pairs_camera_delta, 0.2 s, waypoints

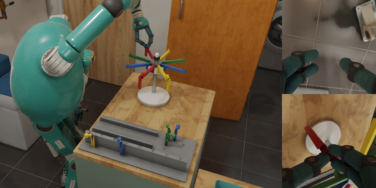R 30 -259 1566, 29 94 18, 88 -19 -44, 0, tips 0 -8 142, 12 6 146, -12 10 145. L -467 204 2186, -11 85 51, -17 49 -85, 30, tips 0 24 146, 12 -23 147, -12 -23 147. Base. Camera 1829, 5 -81 -58

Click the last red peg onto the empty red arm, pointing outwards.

R: position x=+0 y=-1 z=-2 rotation rx=+0.1 ry=-0.2 rz=+0.4 thumb thumb_x=+0 thumb_y=+25 thumb_z=-15 index index_x=+0 index_y=-24 index_z=-14 middle middle_x=+0 middle_y=-22 middle_z=-11 | L: position x=+0 y=+0 z=+0 grip=+1 thumb thumb_x=+0 thumb_y=+0 thumb_z=+0 index index_x=+0 index_y=+0 index_z=+0 middle middle_x=+0 middle_y=+0 middle_z=+0 | base forward=+0 left=+0 turn_left=+0.0
